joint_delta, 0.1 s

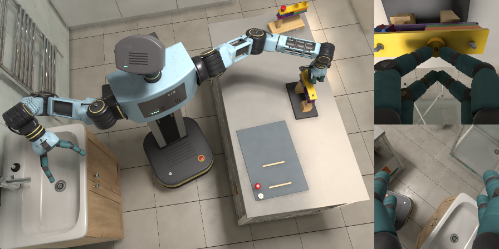R joints 106 134 -42 129 132 -98 78, 219 -406 1357, 66 16 -73, 34 -93 10, 112, tips 19 -66 131, 19 66 131, -19 66 131, -19 -66 131. L joints -40 60 56 68 63 -88 -67, 209 735 978, 3 7 -100, -93 37 0, 7, tips 18 11 130, 19 -12 130, -19 -4 130, -19 7 130. Torso joints 809. Base. Camera 668 -76 2379, -35 10 -93, 44 90 -7

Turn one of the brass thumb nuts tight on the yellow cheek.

L480505500502542514166493t500489495i500516493m500517490r500483491 B500500500
